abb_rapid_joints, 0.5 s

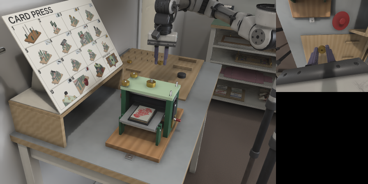R joints 41 98 -79 121 -77 96 -20, 619 137 152, 0 -1 -100, 98 19 0, 24. Torso joints 617. Base. Camera 357 1095 550, 30 -82 -48, -93 -37 4
MoveAbsJ [41.3,97.9,-78.8,121.1,-77.4,95.8,-20.0], vmax, fine, tool0;
g_MoveTo 24.4;
Set_torso [617.0];
Set_base [0.0,0.0,0.0];

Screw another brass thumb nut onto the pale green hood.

MoveAbsJ [28.1,99.6,-77.2,117.9,-75.3,97.0,-31.0], vmax, fine, tool0;
g_MoveTo 11.8;
Set_base [-0.1,-0.1,0.0];
